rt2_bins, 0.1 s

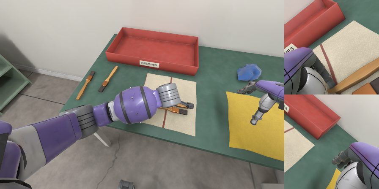R 432 -272 183, 0 0 -100, 99 14 0, 96, tips 15 -12 123, 21 106 124, 4 106 125, -13 107 122. L 485 -19 18, -1 0 -100, -100 -1 1, 5, tips 15 -33 124, 15 -61 125, 7 -45 63, -10 -42 56. Base. Head 15 55. Camera 137 19 548, 55 15 -82, 26 -97 0

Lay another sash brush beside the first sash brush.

0 128 128 128 128 128 128 0 128 128 128 128 128 128 128 128 128 128 128 128 128 128 128 128 128 128 255 128 134 130 127 122 130 128 128 128 128 127 128 128 128 128 128 128
